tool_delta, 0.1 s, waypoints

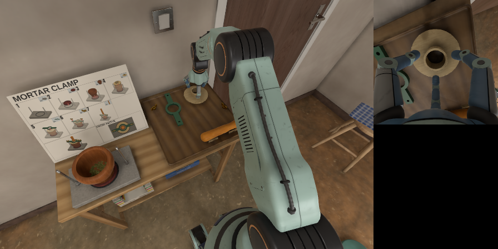R 51 642 685, -2 98 20, 91 10 -40, 72, tips 0 -44 147, 38 22 146, -38 22 146. Base. Camera 706, 0 82 58, 100 0 0

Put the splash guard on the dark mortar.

R501499517500500499499t500500500i500500500m500500500 B500500500
